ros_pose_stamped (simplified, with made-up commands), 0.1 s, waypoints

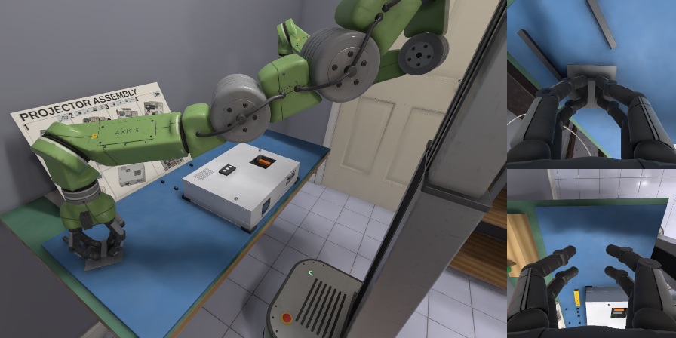R 470 -259 185, 0 0 -100, -100 -1 0, 43, tips 19 -30 146, 18 29 147, -18 29 146, -18 -30 146. L 490 525 29, 1 0 -100, -56 -83 0, 10, tips 18 12 147, 18 -13 147, -18 -14 147, -18 17 147. Base. Camera 16 686 506, 43 -73 -53, -84 -54 6
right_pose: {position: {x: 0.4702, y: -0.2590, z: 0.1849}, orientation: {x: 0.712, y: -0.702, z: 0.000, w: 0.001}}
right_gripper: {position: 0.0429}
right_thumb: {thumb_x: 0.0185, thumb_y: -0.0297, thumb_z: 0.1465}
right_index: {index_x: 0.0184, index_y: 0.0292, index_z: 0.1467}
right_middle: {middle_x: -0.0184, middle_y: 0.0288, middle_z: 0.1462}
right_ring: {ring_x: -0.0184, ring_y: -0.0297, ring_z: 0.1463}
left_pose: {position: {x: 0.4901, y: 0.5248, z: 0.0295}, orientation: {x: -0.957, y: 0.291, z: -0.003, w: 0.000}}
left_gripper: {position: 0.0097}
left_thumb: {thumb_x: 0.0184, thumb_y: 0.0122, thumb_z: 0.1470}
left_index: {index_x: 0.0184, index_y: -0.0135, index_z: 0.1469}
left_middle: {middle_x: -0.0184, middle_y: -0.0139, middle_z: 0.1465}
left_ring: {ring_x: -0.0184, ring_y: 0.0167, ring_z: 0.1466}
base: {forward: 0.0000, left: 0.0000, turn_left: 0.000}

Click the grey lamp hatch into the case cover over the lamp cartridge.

right_pose: {position: {x: 0.4708, y: -0.2584, z: 0.1848}, orientation: {x: 0.709, y: -0.705, z: -0.002, w: -0.002}}
right_gripper: {position: 0.0424}
right_thumb: {thumb_x: 0.0185, thumb_y: -0.0294, thumb_z: 0.1462}
right_index: {index_x: 0.0184, index_y: 0.0291, index_z: 0.1468}
right_middle: {middle_x: -0.0184, middle_y: 0.0289, middle_z: 0.1459}
right_ring: {ring_x: -0.0184, ring_y: -0.0304, ring_z: 0.1463}
left_pose: {position: {x: 0.4893, y: 0.5247, z: 0.0264}, orientation: {x: -0.957, y: 0.291, z: 0.001, w: -0.001}}
left_gripper: {position: 0.0096}
left_thumb: {thumb_x: 0.0184, thumb_y: 0.0133, thumb_z: 0.1468}
left_index: {index_x: 0.0184, index_y: -0.0125, index_z: 0.1470}
left_middle: {middle_x: -0.0184, middle_y: -0.0114, middle_z: 0.1466}
left_ring: {ring_x: -0.0184, ring_y: 0.0109, ring_z: 0.1466}
base: {forward: 0.0002, left: 0.0005, turn_left: 0.000}
